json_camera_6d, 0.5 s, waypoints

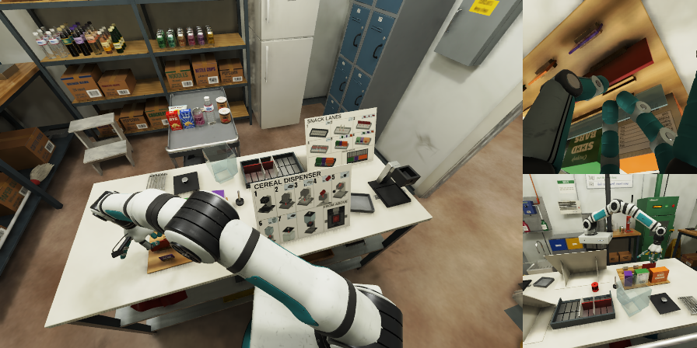R -402 247 775, 13 62 78, -28 -73 63, 15, tips 0 -16 147, 113 -37 129, 9 12 147, -9 13 146, -113 -36 129. Base. Camera 854, 0 -65 -76
{"arm": {"position": [-0.402, 0.247, 0.775], "rotation": [-0.952, 0.296, -0.080, -0.279, -0.728, 0.626], "gripper": 0.015, "thumb": [0.000, -0.016, 0.147], "index": [0.113, -0.037, 0.129], "middle": [0.009, 0.012, 0.147], "ring": [-0.009, 0.013, 0.146], "little": [-0.113, -0.036, 0.129]}, "base": [0.000, 0.000, 0.000]}

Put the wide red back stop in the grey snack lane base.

{"arm": {"position": [-0.402, 0.264, 0.796], "rotation": [-0.952, 0.296, -0.080, -0.279, -0.728, 0.626], "gripper": 0.015, "thumb": [0.000, -0.016, 0.147], "index": [0.112, -0.037, 0.130], "middle": [0.009, 0.012, 0.147], "ring": [-0.009, 0.014, 0.146], "little": [-0.113, -0.036, 0.129]}, "base": [0.000, 0.000, 0.000]}
